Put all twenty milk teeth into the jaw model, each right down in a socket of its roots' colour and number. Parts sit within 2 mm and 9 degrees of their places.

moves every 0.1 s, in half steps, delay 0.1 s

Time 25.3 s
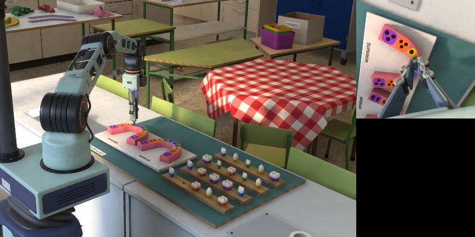C522 R462696753500600500526500597012e439607670

R500518500
R500512500
R500506500
hold
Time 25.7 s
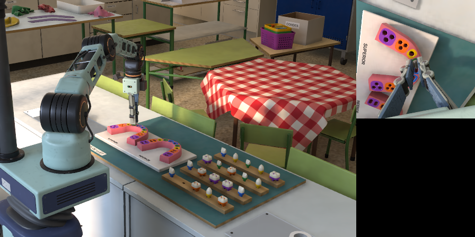C522 R462700753500600500526500597012e440608671

hold
R500502500500500500510
hold
hold
hold
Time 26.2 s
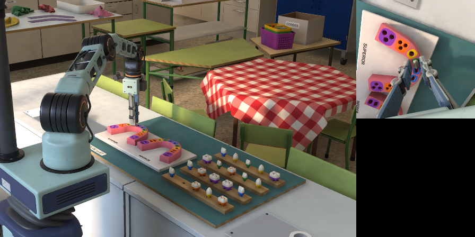C522 R462700753500600500526500597021e440608671

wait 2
R500482500
R504464495500500500505
R525458474500504500500
R553466448500508500500e506430476
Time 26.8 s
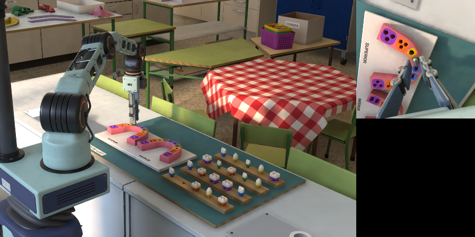C522 R462697753500600500526500597022e439606670

R571480431500512500500e513428470
R574492424500516500500
R581498418497518500500
R580498420497518500500
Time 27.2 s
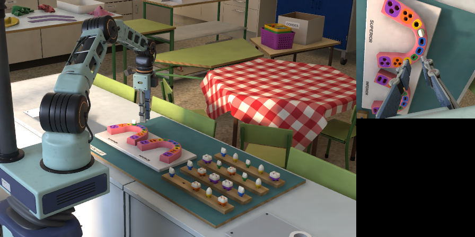C522 R476692739500600501534499594027e443590664

R580500420498518499500
R578500422498518499500
R580500420500518500500e528474474
R578500422500516500500
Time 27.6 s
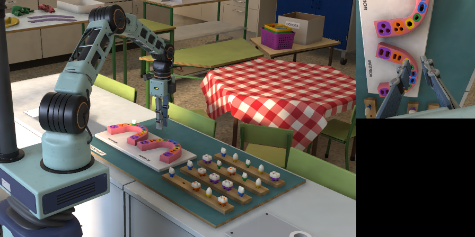C522 R491691723500600500545500589027e450581657

R577498420498516499500
R578498422498518499500
R577500420498518499500
R578500422500518500500
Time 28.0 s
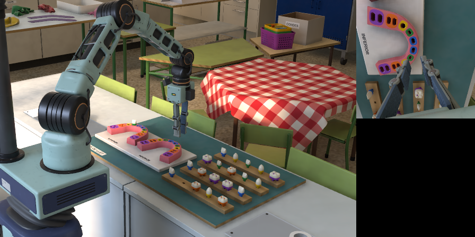C522 R510691704500600500558500582027e457577650

R580500420500518500500e538496477
R578500419499516502500e536500480
R576500422497516500500
R577504423498516499500
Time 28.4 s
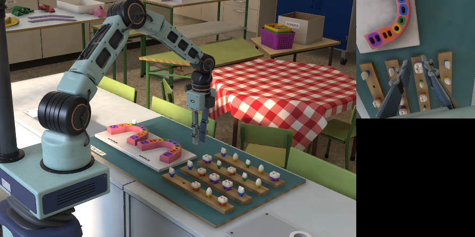C522 R527691686499600500568500573027e466575645

R563516438500514500500
R548526451500510500500
R526528472
R511524489
